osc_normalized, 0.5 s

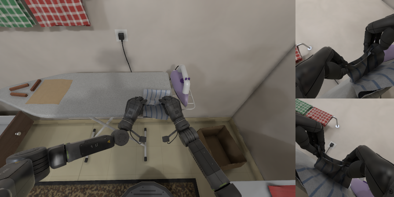R 519 -75 941, 83 39 -40, 36 18 91, 0, tips 16 43 124, 22 53 126, 3 48 126, -12 47 122, -27 49 109. L 518 20 940, 83 -38 -41, -37 17 -91, 0, tips 17 -42 125, 23 -53 127, 4 -45 124, -12 -42 120, -27 -48 110. Base. Head 0 49. Camera 69 0 1479, 66 0 -75, 0 -100 0

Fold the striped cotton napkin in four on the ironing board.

[-0.022, -0.003, -0.009, 0.006, -0.019, -0.001, 1.00, 0.000, 0.000, 0.000, 0.000, 0.000, 0.000, 0.000, 0.000, 0.000, 0.000, 0.000, 0.000, 0.000, 0.000, 0.000, -0.024, 0.006, -0.017, -0.014, -0.012, 0.000, 1.00, 0.000, 0.000, 0.000, 0.000, 0.000, 0.000, 0.000, 0.000, 0.000, 0.000, 0.000, 0.000, 0.000, 0.000, 0.000, 0.000, 0.000, 0.000, 0.000, 0.000]
